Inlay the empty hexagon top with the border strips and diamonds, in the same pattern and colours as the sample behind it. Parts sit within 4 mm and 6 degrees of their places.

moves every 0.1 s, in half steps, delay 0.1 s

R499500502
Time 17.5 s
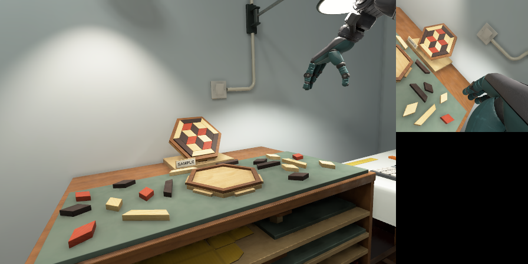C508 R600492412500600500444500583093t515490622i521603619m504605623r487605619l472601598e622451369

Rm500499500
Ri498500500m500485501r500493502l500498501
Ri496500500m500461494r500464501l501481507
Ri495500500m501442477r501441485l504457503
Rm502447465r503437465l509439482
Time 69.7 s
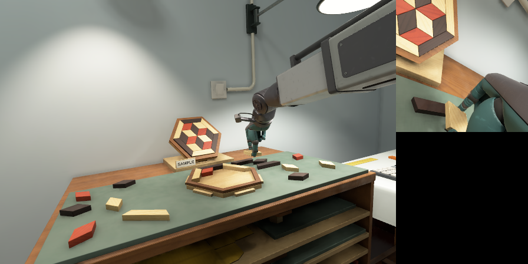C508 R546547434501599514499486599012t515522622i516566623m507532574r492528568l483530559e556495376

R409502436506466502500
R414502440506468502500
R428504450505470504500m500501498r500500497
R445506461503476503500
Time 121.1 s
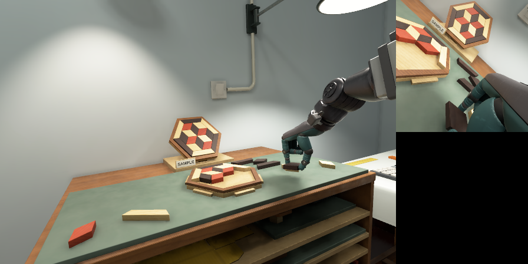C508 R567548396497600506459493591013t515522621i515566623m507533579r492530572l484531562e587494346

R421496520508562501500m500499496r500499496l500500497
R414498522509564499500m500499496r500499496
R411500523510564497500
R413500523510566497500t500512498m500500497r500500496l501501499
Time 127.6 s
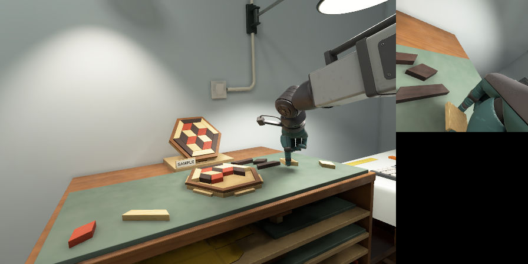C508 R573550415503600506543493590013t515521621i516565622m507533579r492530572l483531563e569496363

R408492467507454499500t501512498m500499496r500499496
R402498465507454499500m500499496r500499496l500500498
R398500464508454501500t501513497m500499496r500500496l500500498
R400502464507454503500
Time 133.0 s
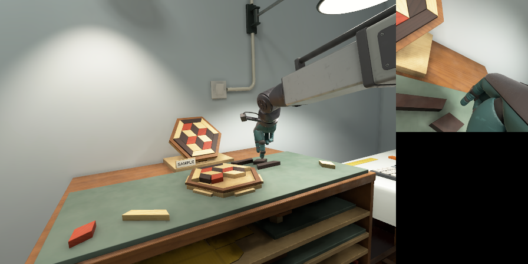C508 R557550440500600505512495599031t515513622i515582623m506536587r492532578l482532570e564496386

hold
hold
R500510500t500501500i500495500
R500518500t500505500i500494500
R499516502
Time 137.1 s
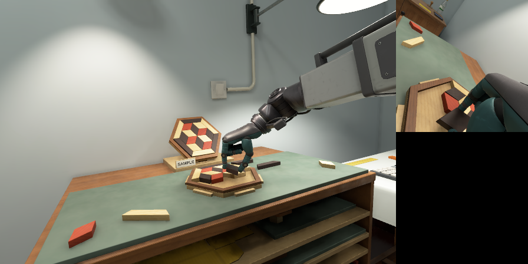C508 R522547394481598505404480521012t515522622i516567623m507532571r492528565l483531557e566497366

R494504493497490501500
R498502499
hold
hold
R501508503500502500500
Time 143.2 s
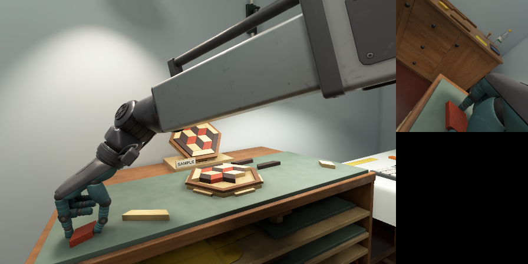C508 R441557340496600498404496471016t515521622i515569623m506536587r491531578l482532571e487502339

Rt501506498i502489498m500498496r500499496l501499496
Rt501508498i502489498m500498496l502499496
R502494501t501512498i501488498m500498496r500499496l502499496
R504480501499502502500t501510498i501489498m500498496r500499496l502500496
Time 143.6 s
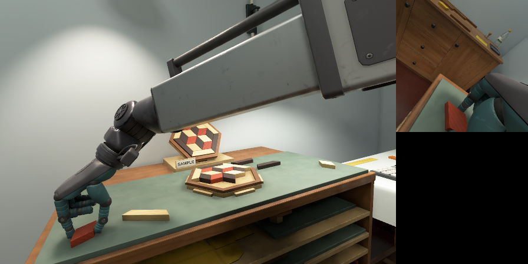C508 R440557340496600498404496471014t515520621i516565623m506534583r492531575l483531567e487502339

R509460506499504502500t501512498m500499496r500499496l501499496
R520448514499506502500m500499496r500499496l501499496
R550458531499510502500m501499496r500499496l501499496
R578476546499512502500m501499496r500499496
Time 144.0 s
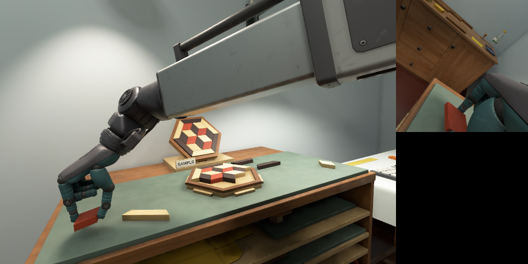C508 R443549342495600498404494474014t515520622i516564622m506533578r492529571l484530562e490496339

R592490556499512502500i501491498m500499496r500499496
R594498557499512502500m500499496r500499496l500501499
R595500558499512502500
R595500558499512502500i502489498m500500497r500500496l500501499
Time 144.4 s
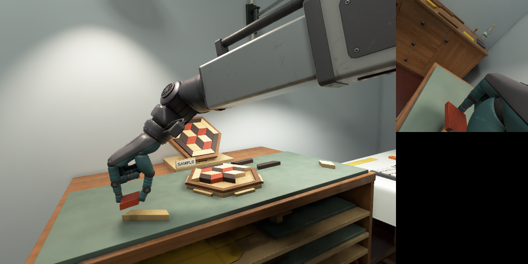C508 R462547353492600498402492483013t515520622i515565623m507532574r492528568l484530559e507494344

R595500559500512500500
R595502559500512500500
R595502558500510500500t501511498m500501498r500500497l500500499
R595502558500510500500
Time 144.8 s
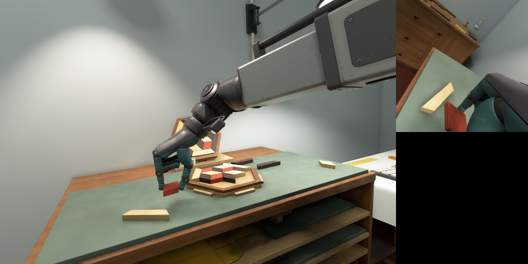C508 R482547365491600499401491492013t515520622i516564623m507532571r492528566l483531557e526494351

R595500558499512502500
R595500558499512502500
R595500558500512500500
R593502559500512500500
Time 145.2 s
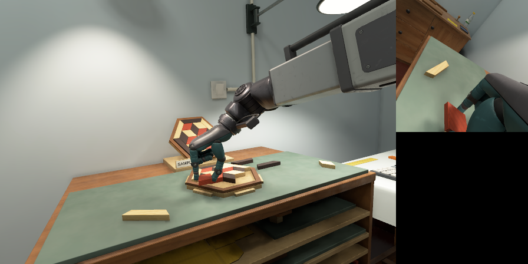C508 R500547375489599499401489499014t515520622i516564623m507533570r492528564l483531556e545495359

R591502558500512500500
R588502555502512501500t502512497i500491498r500501498
R575502545502510501500
R557504536500508500500
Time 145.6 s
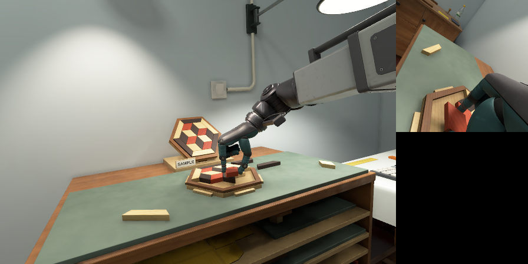C508 R521547388487599501401487509014t515520622i515564622m507533570r492528564l483531556e561495366

R534504522500506500500
R517504511
R507502505501502498500
hold
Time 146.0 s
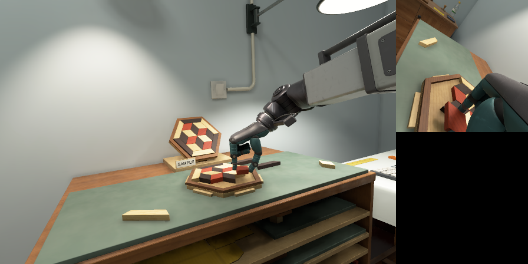C508 R528548392487599501402487512014t516520622i515564622m507533570r492529563l483531556e569496368

hold
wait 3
R497502501
hold
hold
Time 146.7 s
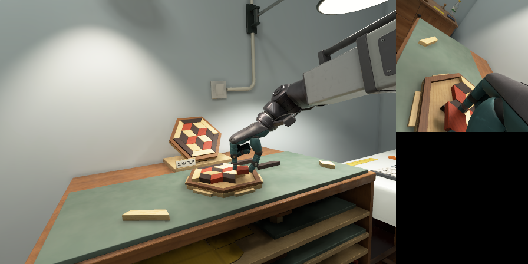C508 R528548392487599501402487513014t516520622i515564622m507533570r492529563l483531556e569496368

hold
R499506502500498500500
R499514504500496500500t501513497
R499518504500496500500
R497520501
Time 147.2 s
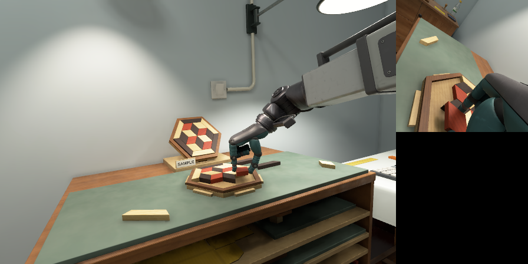C508 R528549392487599501401487511013t516520622i515564623m507533570r492529563l483531556e568497369

R494514504
R491506507
hold
R497502503t500511498i501490498
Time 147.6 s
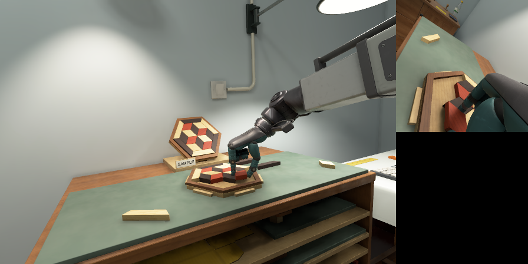C508 R527552393487599501401487510013t516520622i515565623m507533570r492529563l483531556e567499370

hold
R499502504
Rt500509498i501493499
Rt500503500i500498500r500500499
R501502503t500500499i500501500r500500501
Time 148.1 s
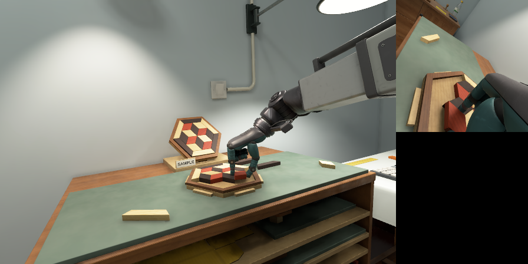C508 R526552393487599501401487510014t516519622i515564622m507533570r492529563l483531556e567499370

Rt500499500r499500500
Ri500502500r500500499
Rr500500499
R500500500t500498500i499504500
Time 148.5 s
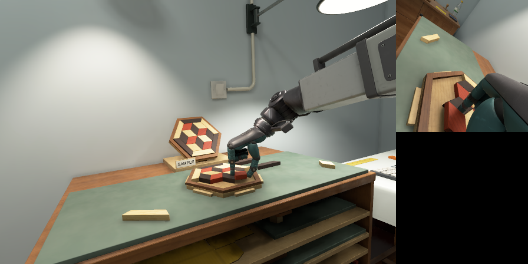C508 R527552393487599501401487510017t516517622i516565623m507533570r492529564l483530556e567499370

R500486500t500494500i499511500m500500504r500500503l500500503
R505474504t499491500i499518500m500501506l500500508
R530476512498502499500i500514500m499502511r499501509l500500507
R561486520498504499500t499497500m500501506r499501506l500501509
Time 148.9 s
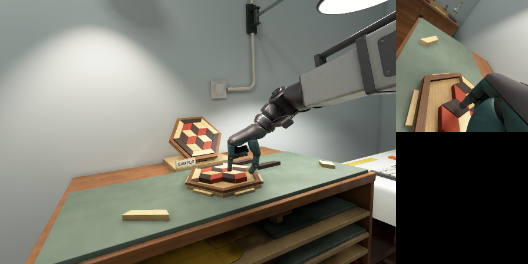C508 R528548393487599501401487511030t516511622i515578623m507533574r493529567l483530560e568497370

R586494528501506498500t499501500i500501500m500500507r499501504
R599498533499506497500t500502500m500501506r500501503l500501505
R604500535499506497500t500503500r500501503l500502505
R604500535500508496500r500501503l500501502
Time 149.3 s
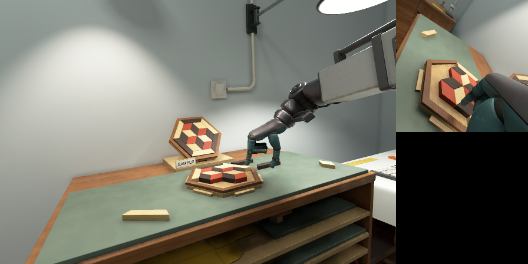C508 R546547399488599501402488515033t515511622i515582623m507534583r492530574l482531567e581495373

R604500535500508496500t500502500m500501502r499501503l500501502
R606502536500506496500m500501502l500501502
R606502536500506496500
R604502535498508495500
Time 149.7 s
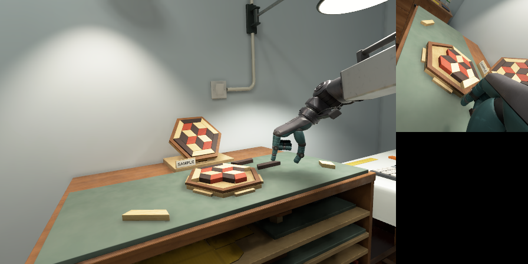C508 R569547406490600502402490520031t515513622i515582623m507536586r491531578l481532570e599495379

R604500535498508495500
R604500535500506496500
R601502534500506496500
R597506532500508496500
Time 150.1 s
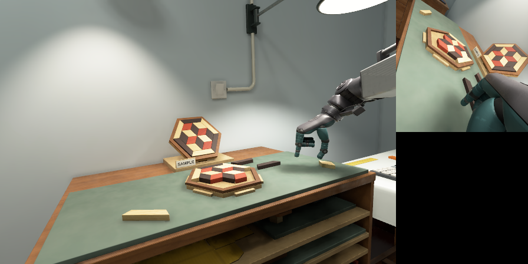C508 R591547413492600501403492525031t515513622i515582623m507536587r491532578l481533570e617494385

R578514527
R555522520499504497500
R530522512499504497500
R513516505
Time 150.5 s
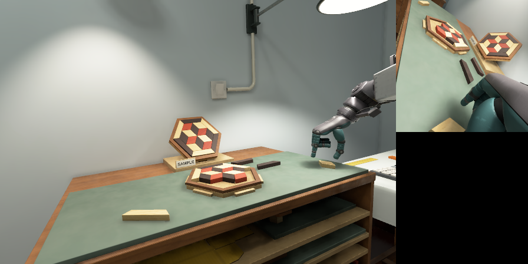C508 R606551418494600501404494529031t515513622i515582623m507536587r491532578l481533570e631496389

hold
R499502502
hold
hold
R497516501t500501500i500501500
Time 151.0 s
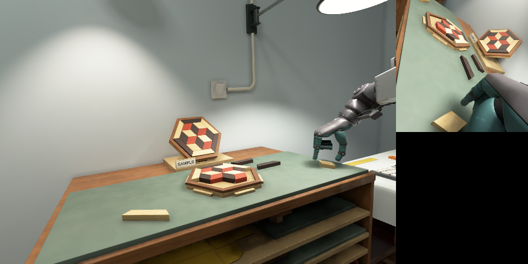C508 R607552418494600501405494530031t515513622i515582623m507536587r491532578l481533570e632498390

R497530501501502498500t500504500i500498500
R497528501t500508500i500494500
R500516500t500510500i500491500
R500508500t500509500i500491500
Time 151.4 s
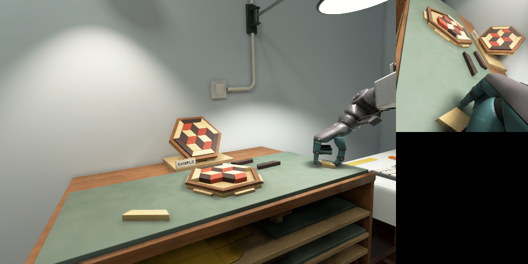C508 R607556418495600501405495530027t515516622i515580623m507536587r491532578l481533570e632501390

Rt500506500i500492500
Rt500505500i500493500
Rt500506500i500493500
R497506503499500502500t500505500
